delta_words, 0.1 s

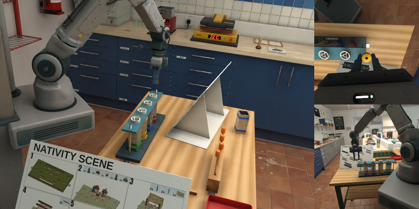R 36 527 1306, 0 100 0, 16 0 99, 28. Base. Camera 714, 3 45 89, 100 -8 0

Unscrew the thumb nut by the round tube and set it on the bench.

R left 1 down 7 away 16 cw 28 close 28 B500500500
